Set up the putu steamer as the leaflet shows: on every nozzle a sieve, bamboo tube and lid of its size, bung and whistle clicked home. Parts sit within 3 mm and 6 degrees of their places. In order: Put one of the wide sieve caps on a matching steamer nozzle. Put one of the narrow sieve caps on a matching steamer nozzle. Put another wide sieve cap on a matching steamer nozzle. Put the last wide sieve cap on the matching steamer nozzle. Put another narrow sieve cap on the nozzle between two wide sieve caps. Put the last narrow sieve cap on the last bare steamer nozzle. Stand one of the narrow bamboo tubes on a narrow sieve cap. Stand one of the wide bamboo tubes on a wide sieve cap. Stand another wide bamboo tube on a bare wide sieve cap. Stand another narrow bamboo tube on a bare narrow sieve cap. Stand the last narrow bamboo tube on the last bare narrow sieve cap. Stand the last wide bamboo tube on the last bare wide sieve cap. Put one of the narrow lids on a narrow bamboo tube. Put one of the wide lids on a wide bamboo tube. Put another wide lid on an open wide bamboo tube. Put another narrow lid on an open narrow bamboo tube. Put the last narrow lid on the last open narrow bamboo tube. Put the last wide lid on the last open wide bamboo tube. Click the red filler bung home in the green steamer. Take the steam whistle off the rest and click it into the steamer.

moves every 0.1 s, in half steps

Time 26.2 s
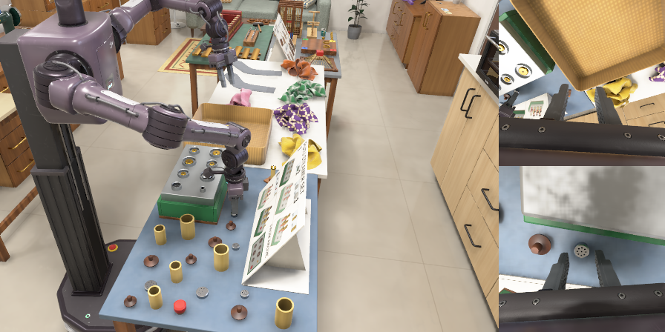C535 R497724505500600500489500599036e454616457 L488657614520596483565500576036e409587662

R497510497
R496520498
R497522500
R499516499
R497510497
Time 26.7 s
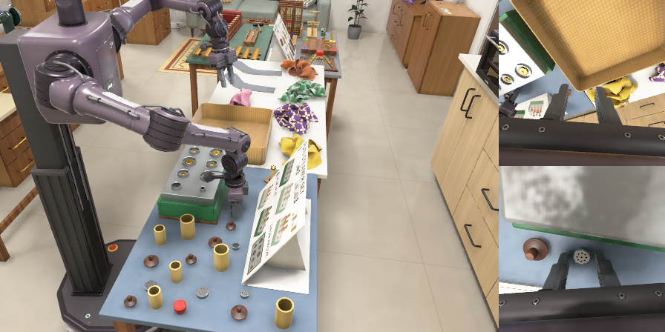C535 R497728505500600500489500599036e454618458 L488657614520596483565500576036e409587662

R497506497
hold
hold
R497498500500500500484
hold
hold
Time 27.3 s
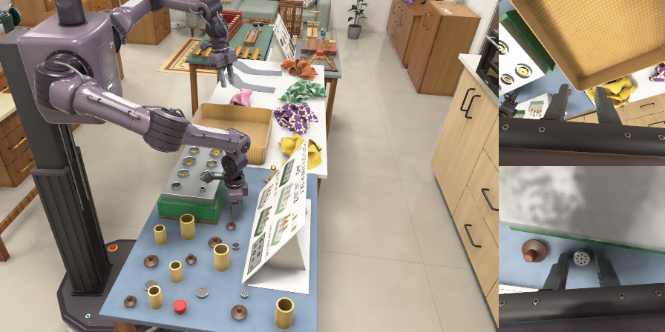C535 R497729505500600500489500599036e454619459 L488657614520596483565500576036e409587662

hold
hold
hold
R497496497
R497478497500496500500
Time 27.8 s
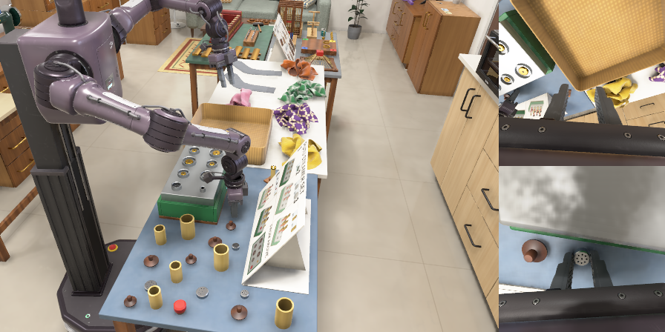C535 R497729505500600500489500599024e454619459 L488657614520596483565500576036e409587662

R499454499500490500500
R497428500500482500500
R493408504500472500500e505444488
R486400515500468500500e506440492
R478406527500468500500e504446499
